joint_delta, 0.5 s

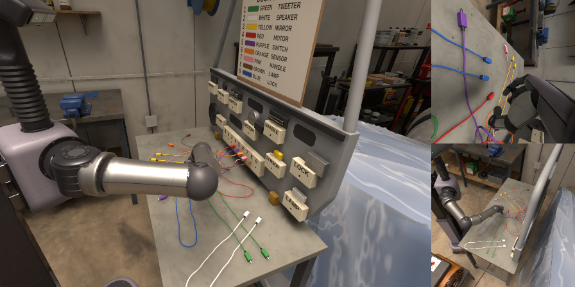R joints 87 58 75 104 -78 -32 -71, 521 -103 94, 50 0 -87, -9 99 -5, 15, tips 14 20 90, 14 59 91, 5 36 62, -9 33 55. Torso joints 806. Base. Camera -64 -670 673, 69 54 -48, 63 -77 3

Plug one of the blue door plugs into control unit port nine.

R390471612431682419128499t500500500i500500500m499500500r500500500 T502 B500500500
